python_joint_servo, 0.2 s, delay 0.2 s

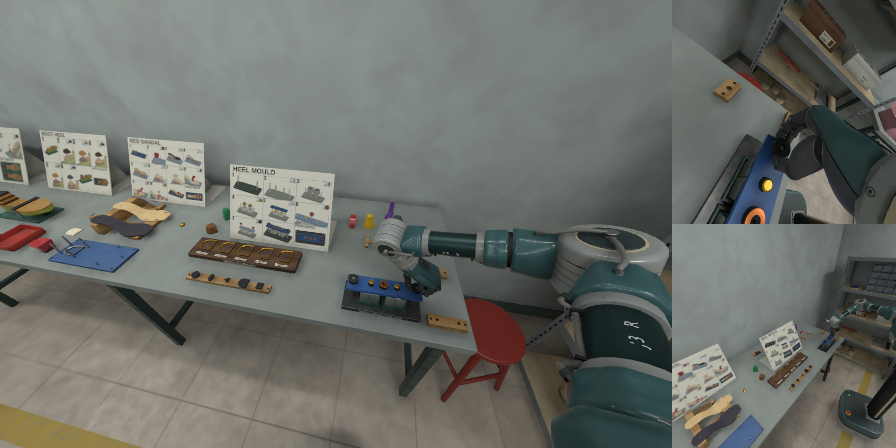R joints 86 46 -108 100 -109 105 -19, 484 -269 106, 0 0 -100, -26 -97 0, 23, tips 15 27 124, 24 64 125, 6 65 125, -10 43 56, -22 42 51. Torso joints 738. Base. Camera 137 -11 667, 75 -5 -66, -7 -100 0
arm.servo_j([1.494, 0.805, -1.878, 1.748, -1.905, 1.840, -0.323])
arm.gripper.move(0.023)
arm.move_thumb(0.015, 0.027, 0.124)
arm.move_index(0.024, 0.064, 0.125)
arm.move_middle(0.006, 0.065, 0.125)
arm.move_ring(-0.010, 0.043, 0.056)
arm.move_little(-0.022, 0.042, 0.051)
torso.move(0.738)
base.move(0.000, 0.000, 0.000)

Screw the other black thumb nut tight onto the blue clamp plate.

arm.servo_j([1.531, 0.720, -1.939, 1.382, -1.363, 1.809, 0.268])
arm.gripper.move(0.008)
arm.move_thumb(0.017, 0.041, 0.120)
arm.move_index(0.022, 0.055, 0.123)
arm.move_middle(0.006, 0.057, 0.122)
arm.move_ring(-0.010, 0.043, 0.055)
arm.move_little(-0.021, 0.041, 0.051)
torso.move(0.739)
